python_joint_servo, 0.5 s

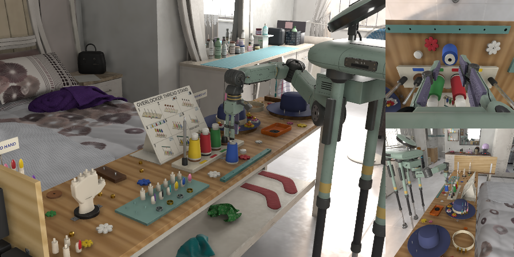R joints 29 106 -80 122 -71 90 -104, 552 223 145, 0 0 -100, -31 95 0, 42. Torso joints 616. Base. Camera -827 1458 786, 76 -56 -32, -59 -81 0
arm.servo_j([0.510, 1.846, -1.390, 2.124, -1.242, 1.577, -1.816])
arm.gripper.move(0.042)
torso.move(0.616)
base.move(0.000, 0.000, 0.000)

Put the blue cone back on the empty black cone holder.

arm.servo_j([0.505, 1.808, -1.462, 2.150, -1.311, 1.533, -1.802])
arm.gripper.move(0.023)
